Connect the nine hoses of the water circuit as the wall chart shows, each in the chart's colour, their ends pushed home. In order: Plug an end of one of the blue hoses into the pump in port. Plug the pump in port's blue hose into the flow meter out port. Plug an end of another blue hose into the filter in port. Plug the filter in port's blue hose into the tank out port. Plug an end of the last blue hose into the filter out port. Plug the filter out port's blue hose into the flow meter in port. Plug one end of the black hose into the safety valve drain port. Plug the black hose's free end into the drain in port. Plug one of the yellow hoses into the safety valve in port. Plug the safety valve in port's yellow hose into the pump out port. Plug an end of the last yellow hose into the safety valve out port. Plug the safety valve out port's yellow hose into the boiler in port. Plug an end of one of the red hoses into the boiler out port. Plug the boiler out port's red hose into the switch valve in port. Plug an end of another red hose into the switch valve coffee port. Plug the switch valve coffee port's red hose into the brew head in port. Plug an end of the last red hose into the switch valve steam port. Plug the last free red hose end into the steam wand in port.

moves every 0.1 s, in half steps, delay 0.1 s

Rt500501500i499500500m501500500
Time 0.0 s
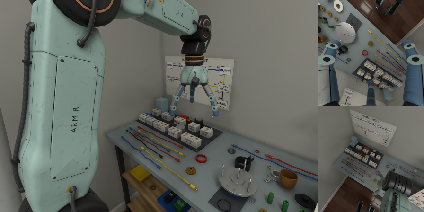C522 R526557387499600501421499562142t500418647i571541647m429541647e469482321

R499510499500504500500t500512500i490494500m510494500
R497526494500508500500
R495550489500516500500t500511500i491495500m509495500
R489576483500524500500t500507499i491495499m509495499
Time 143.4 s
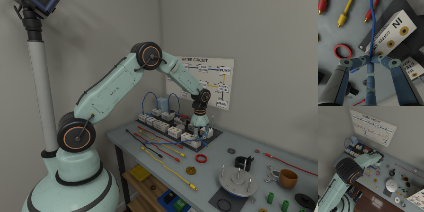C522 R548630447500600500562500578009t500487646i510506645m489506646e485514417

R500500500502500501500t500495501i506503501m495503501
Ri501501500
R500496500500500500500t500502500i499500500
R500480500
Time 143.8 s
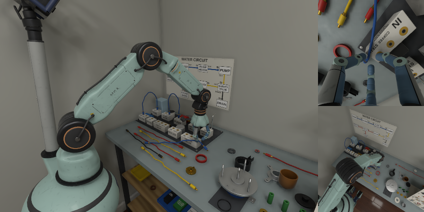C522 R548630447500600500562500578026t500479647i518510646m482510647e486514416

R501462498500494500500t500501500
R507464501500470500500
R516476502500446500500
R520486503499434502500
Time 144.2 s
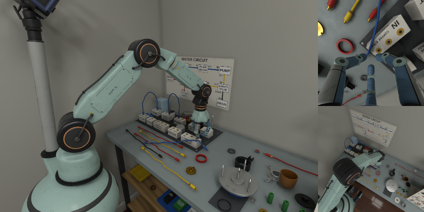C522 R549624447500600500549500587024t500480647i517510646m482510647e484512415

R520488503499432502500
R519486505500430500500
R519484505500430500500
R520484503500430500500
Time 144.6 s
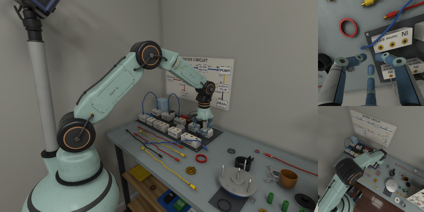C522 R553621448500600500500500600024t500480647i517510646m482510647e485513415

R519486502500436500500
R510492503500460500500
hold
hold
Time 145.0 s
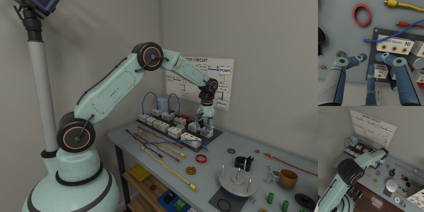C522 R556618449500600500463500593024t500480647i517510646m482510647e486515415

hold
R501510493502494494500
R501524486501486488500
R500540474503474480500
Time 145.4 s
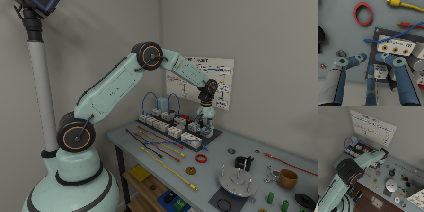C522 R556620448503600501460500592024t500480647i517510646m482510647e486514415

R500554467505466471500
R500562462503460467500
R497562465500462467500
R490552480500470474500
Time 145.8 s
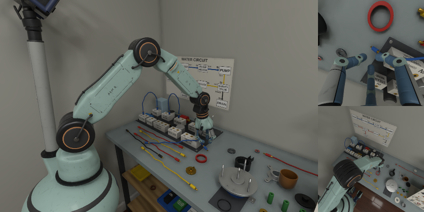C522 R557632441523597506439510579024t500480647i517510646m482510647e484511413

R488540496499480482500
R488524506500490490500
R490512510
R495504506
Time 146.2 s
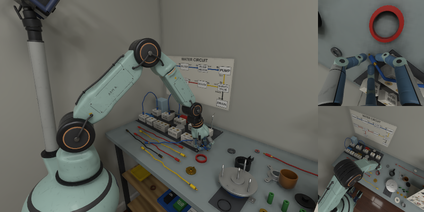C522 R555639440533594509431517570024t500480647i517510646m482510647e484511413

hold
R500502500
hold
hold
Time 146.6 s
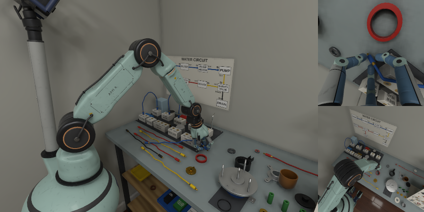C522 R554640440533594509431517570024t500480647i517510646m482510647e484511414

R499502502498502499500
R499504504
R499506504497504500500
R500506503496504499500
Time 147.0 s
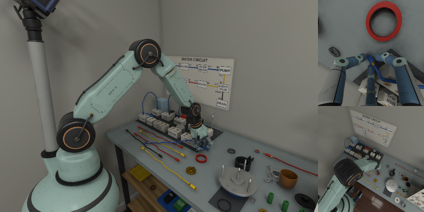C522 R554640441533594508432518571024t500480647i517510646m482510647e484512414

R500504503
hold
R500500500
Rt500505500i497498500m505497500
hold
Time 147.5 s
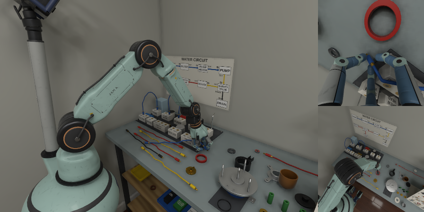C522 R554641441534594506433520572024t500480647i517510646m482510647e485513415

Rt500505500i496498500
Rt500506500i496498501m505497500
Rt500505500i496498500m505497500
Rt500500499i496497500m505497500
